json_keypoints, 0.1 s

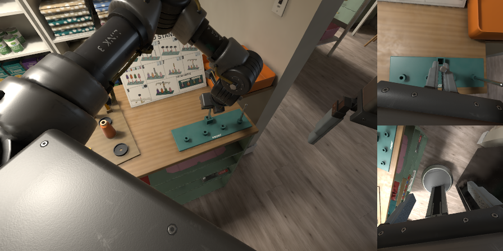R 362 -136 1269, 0 0 -100, 0 -100 0, 110. L 567 189 1006, 38 33 -87, 64 -77 -1, 9. Base. Head 29 54. Camera 114 36 1526, 51 29 -81, 49 -87 0
{"right": {"points": [362.2, -135.9, 1389.0, 362.3, -70.8, 1269.0, 362.3, -200.8, 1268.9]}, "left": {"points": [521.8, 150.2, 1110.4, 576.3, 178.2, 1006.2, 557.8, 200.2, 1006.5]}, "base": [0.0, 0.0, 0.000], "head": [0.511, 0.946]}

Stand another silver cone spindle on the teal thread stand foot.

{"right": {"points": [361.8, -136.2, 1389.0, 362.0, -71.1, 1269.1, 362.0, -201.1, 1268.9]}, "left": {"points": [537.6, 100.4, 1098.3, 591.0, 130.6, 994.6, 578.4, 146.1, 994.6]}, "base": [0.2, 0.0, 0.000]}
